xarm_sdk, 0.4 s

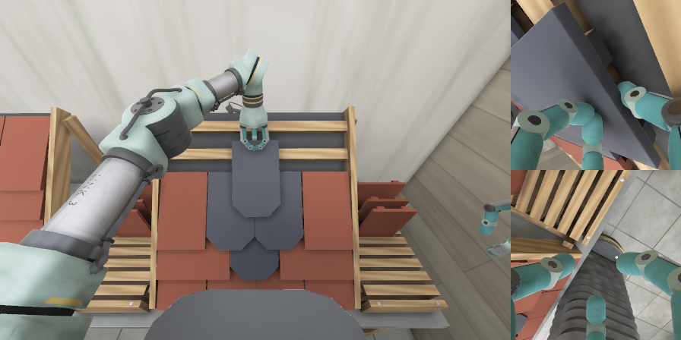R 290 -520 1169, 0 0 -100, -100 0 0, 41, tips 0 -28 146, 25 14 147, -25 14 147. L 633 1 1179, 2 -2 -100, 100 -1 2, 16, tips 0 28 150, 1 -10 144, -8 -8 142. Base. Head 0 42. Camera 109 -4 1541, 74 0 -67, 0 -100 0
right.set_servo_cartesian([289.8, -519.7, 1169.2, 179.8, 0.0, -89.9])
right.set_gripper_position(246)
right.move_thumb(0.0, -28.4, 146.4)
right.move_index(24.9, 14.2, 146.7)
right.move_middle(-24.7, 14.4, 147.0)
left.set_servo_cartesian([632.9, 1.2, 1178.7, 178.8, 1.4, 89.7])
left.set_gripper_position(98)
left.move_thumb(0.0, 27.6, 150.0)
left.move_index(1.3, -9.7, 143.7)
left.move_middle(-7.6, -8.1, 142.3)
base.move(0.0, 0.0, 0.0)
head.move(0.1, 42.1)

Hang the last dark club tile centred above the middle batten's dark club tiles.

right.set_servo_cartesian([289.6, -519.7, 1169.3, 179.8, 0.0, -89.9])
right.set_gripper_position(247)
right.move_thumb(0.0, -29.2, 147.1)
right.move_index(24.8, 14.3, 146.7)
right.move_middle(-25.2, 14.2, 146.9)
left.set_servo_cartesian([639.0, 1.8, 1175.6, 174.3, 1.2, 89.6])
left.set_gripper_position(142)
left.move_thumb(0.0, -10.5, 128.6)
left.move_index(-24.9, 14.8, 117.2)
left.move_middle(18.7, 10.8, 120.4)
base.move(0.2, 0.0, 0.0)
head.move(0.2, 42.1)
